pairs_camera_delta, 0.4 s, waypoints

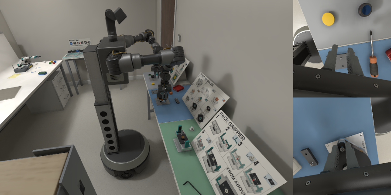R 156 -1 1323, 4 83 55, -100 5 -1, 16. L 108 -217 1604, 4 84 55, 96 11 -24, 22. Base. Camera 818, -4 -84 -55

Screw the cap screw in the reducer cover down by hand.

R: position x=+0 y=-1 z=-1 rotation rx=-2.0 ry=-44.8 rz=-29.5 | L: position x=+0 y=+0 z=+0 | base forward=+0 left=+0 turn_left=+0.0
